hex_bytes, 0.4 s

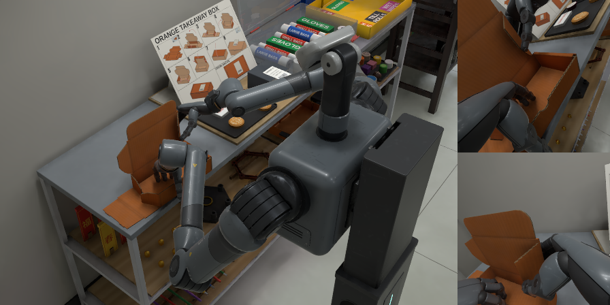R -190 1089 1388, -46 65 -60, -80 0 61, 33, tips 17 21 124, 26 70 124, 6 70 125, -15 70 121. L -196 1178 1240, 5 100 -8, 41 -10 -90, 90, tips 17 7 123, 28 -100 125, 6 -99 125, -17 -100 121. Base. Camera 2002, -1 65 76, 100 2 0

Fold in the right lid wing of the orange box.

814829810800800800B967F57E28017FC7C48008007A18018047A2800800800800800800800008800800800800800800800800800800800800800800800
